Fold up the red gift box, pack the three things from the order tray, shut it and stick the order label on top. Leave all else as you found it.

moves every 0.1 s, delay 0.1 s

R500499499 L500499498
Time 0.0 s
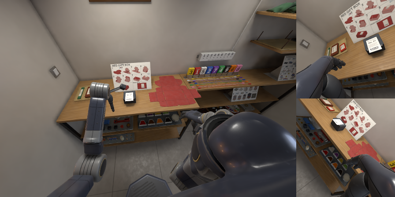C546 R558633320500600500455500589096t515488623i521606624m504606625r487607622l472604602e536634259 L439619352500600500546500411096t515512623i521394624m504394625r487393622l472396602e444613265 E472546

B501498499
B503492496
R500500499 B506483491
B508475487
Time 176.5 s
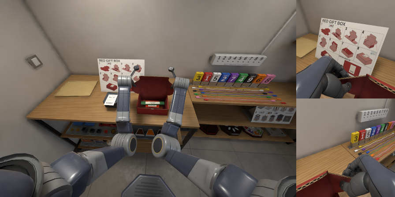C546 R544615386471582549586500551000t515536624i520549623m504552626r487556622l472549609e515607278 L473615392538582543575500434000t514464623i520451623m504446625r487442623l472449610e473615284 E504546

R482498478500513500500i500496498 L515499475500486500500i500505498
R478498478500508500500i500495498 L519499475500491500500i500507498r500504498
R474498482 L522499478i499510496m501505498r500502499
R472500485501500501500t500512496i499491497m500495498 L524500480501500499500t500489496m501504498
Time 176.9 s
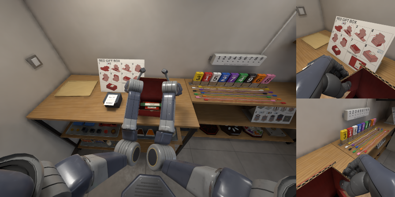C546 R537615377479582553593499538000t517538623i521553624m504549624r488552620l472549609e510610270 L480615383531582549584501446000t516461623i521446626m504449624r488447621l472450610e476617278 E504546

R480505483507499500500t498512496i499492497r500501500 L516506479507501499500i499511496m500502499
R489511479514498499500 L507512477513501499500
R493516478517497499500e522534454 L503516477517502499500t496489496i501514495
R494518479518498500500t496510497i500488496m501497499 L502518478518502498500t495491497
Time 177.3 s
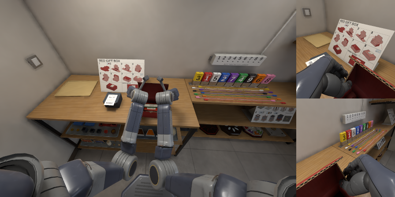C546 R533618370481572567593490536000t518539623i520557626m503549625r488553620l472549609e515621255 L482618375531571563585509448000t518461623i520443627m504451623r488447621l472450610e469627264 E504546

R495520481518498500500 L502519480518502498500
R495521482517498499500 L503520482518502498500
R496524484517498499500t495510496 L503522484518502498500
R497525487517498499500 L503523486517502499500
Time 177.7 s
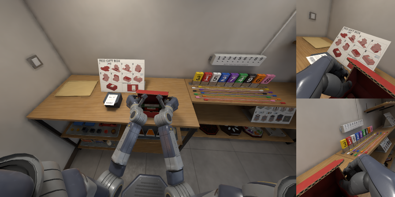C546 R533625363483551584592479532000t517539624i521557626m504550626r488553620l472549609e533631238 L481626368533551580585521452000t517462624i521443627m504451623r488447621l472450610e455633248 E504546

R499523490514498499500 L501521489515502499500
R501519492510498500500t497507497i500490496m500497498 L499516492511502499500
R501512496505498500500t499503499i500497499m500499499 L500509495506502500500t495491496
Rt501500500i500502500m500501500r500501500l500501500
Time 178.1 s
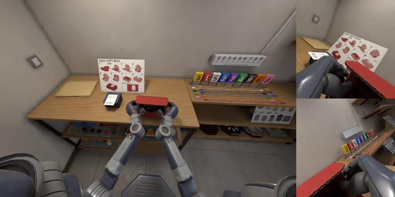C546 R533631360482536592592472529000t517538624i521555625m504549625r488553620l472549609e544633233 L479632365534537587585527455000t516462624i522444626m504451623r488447621l472450610e448634241 E504546

R499503499t500499500i499504500m500503500r500503500l500503500 L504500498
Rt500497500i500504500m500504500r500504500l500504500
Rt500495500i500504500m500504500r500505500l500505500
Rt499490500i500509499m500518501r500510501l499515500
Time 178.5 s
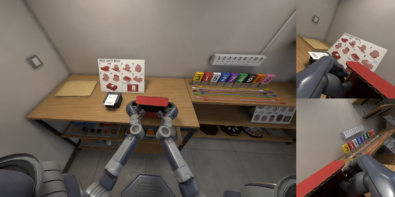C546 R533632360481536591591472530007t517535624i521561626m504554626r488557620l472553609e544633233 L479632365534536587585527455000t516462623i522445626m504451623r488447621l472450610e448634241 E504546

Rt499493500i500509499m501518500l500512500 Lt495491497i498515494
Rt498495500i500507499m500511499 L503501499500501500500
Ri500502500m500500499r500503500l501506500 Lt496490497i499516493
Ri500498501l500504500
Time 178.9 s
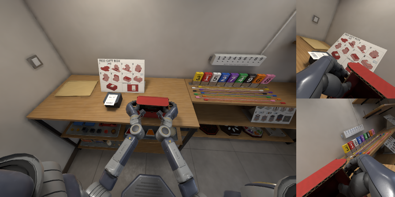C546 R533632360481537591591472530026t515528624i521570625m504569625r488566621l473566609e544633233 L479632365534536587585527455000t515463624i521446626m504451623r488447621l472450610e447634241 E504546

Ri500497501 Li499514494
Rm500499500
hold
R501499497 Li498515494
R502499485
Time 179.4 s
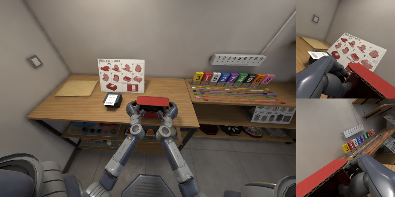C546 R533632360481537591591472530025t515527624i521567626m504567625r488567621l472569609e545633233 L480632365534536587585527455000t515463624i521446626m504451623r488447621l472450610e447634241 E504546

R505500471
R513500467
R520499471499500499500t500497501i500502500m500503500r500503500l500503500
R521498477495500494500
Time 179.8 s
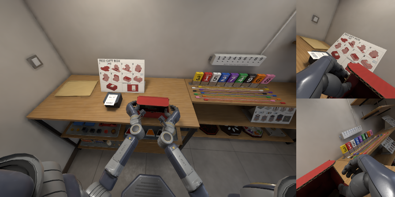C546 R537632349481537591591472530024t515527624i521567626m504567625r488567621l472569609e563632227 L480632365535536587585527455000t514463624i520446626m504451623r488447621l472450610e447634241 E504546

R518496483491500488500i500502500
R513495488489500485500t500499500
R508494491487500483500e504499501
R506494493487500482500
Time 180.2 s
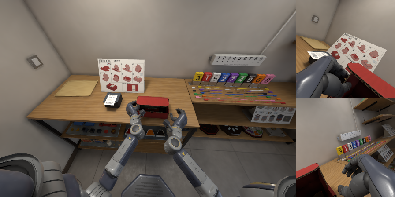C546 R544631342489552585585461535030t515524625i521569626m504570625r488570621l473572609e570631226 L480632365535536587585527455000t514463624i520446626m504451623r488447621l472450610e447634241 E504546

R505494493487499482500
R506494493487499482500
R506493493486499483500t500497500i500504500m500503500r500503500l500504500
R504488496485497485500t500488500i500512500m500511500r500512500l500510500
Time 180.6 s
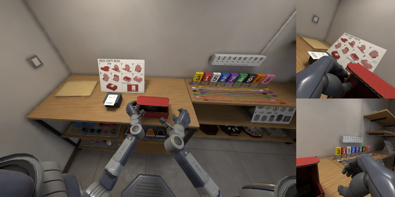C546 R547629338504569572572448545030t515524625i521569626m504570625r488570621l473572609e566632227 L480632365535536587585527455000t514463624i520446626m504451623r488447621l472450610e447634241 E504546

R502481499484493487500t500488500i500512500m500512500l501509500
R499473503484489493500l500507500
R497467505484487499500r500503500l500504500
R495465507484486501500
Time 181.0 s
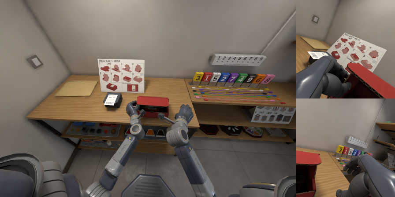C546 R547621338507583555558452566054t515513625i521581626m504582625r488581621l473582609e546634232 L480632365534536587585527455000t514463624i520446626m504451623r488447621l472450610e447634241 E504546

R492466510485486502500
R489468512485485502500 Li500515493m500499501
R481472515483483502500 Lm501500500
R473477519481483502500
